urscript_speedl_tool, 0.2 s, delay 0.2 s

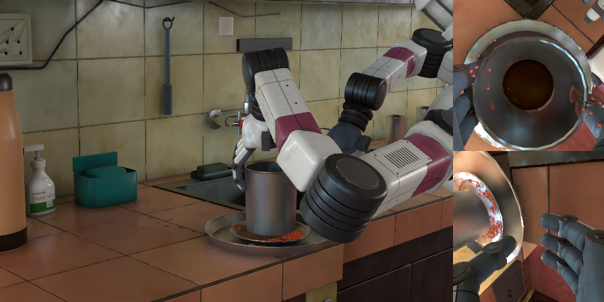R 206 357 1510, -39 84 -37, 62 54 58, 26, tips 0 -23 145, 23 21 147, 0 21 147, -23 21 146. L 85 303 1393, 7 89 45, 99 -1 -15, 89, tips 0 56 145, 23 -50 147, 0 -51 147, -23 -47 147. Camera 590, 0 18 98, 100 -1 0

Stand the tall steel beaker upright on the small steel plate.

speedl(in_tool([0.000, 0.000, 0.000, 0.00, 0.00, 0.00]), a=5) # right
rq_move(202) # right
set_thumb([0.000, 0.000, 0.000]) # right
set_index([0.000, 0.000, 0.000]) # right
set_middle([0.000, 0.000, 0.000]) # right
set_ring([0.000, 0.000, 0.000]) # right
speedl(in_tool([-0.004, -0.002, 0.010, 0.00, 0.00, 0.00]), a=5) # left
rq_move(106) # left
set_thumb([0.000, 0.000, 0.000]) # left
set_index([0.000, 0.000, 0.000]) # left
set_middle([0.000, 0.000, 0.000]) # left
set_ring([0.000, 0.000, 0.000]) # left
